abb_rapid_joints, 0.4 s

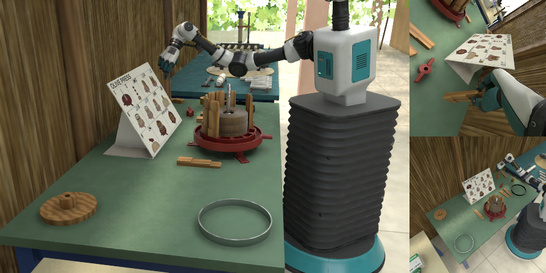R joints 61 50 71 67 -96 -68, 579 -539 177, 28 -20 -94, 58 82 0, 0, tips 15 35 124, 16 55 125, 6 45 63, -10 41 57, -22 41 51. Torso joints 213. Base. Camera 1198 1139 560, -41 -84 -36, -90 44 0
MoveAbsJ [60.6,50.4,71.3,67.3,-96.2,-67.8], vmax, fine, tool0;
g_MoveTo 0.0;
Set_thumb [15.1,35.4,124.1];
Set_index [16.4,55.4,125.2];
Set_middle [6.4,44.9,63.4];
Set_ring [-9.9,41.1,56.8];
Set_little [-21.6,41.0,51.4];
Set_torso [212.9];
Set_base [0.0,0.0,0.0];

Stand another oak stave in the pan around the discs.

MoveAbsJ [67.2,49.1,69.5,64.5,-101.1,-67.3], vmax, fine, tool0;
g_MoveTo 0.1;
Set_thumb [16.1,46.2,120.8];
Set_index [18.2,44.3,121.1];
Set_middle [6.4,45.0,63.0];
Set_ring [-9.9,43.1,55.8];
Set_little [-21.5,42.0,50.4];
Set_base [0.2,0.0,0.0];
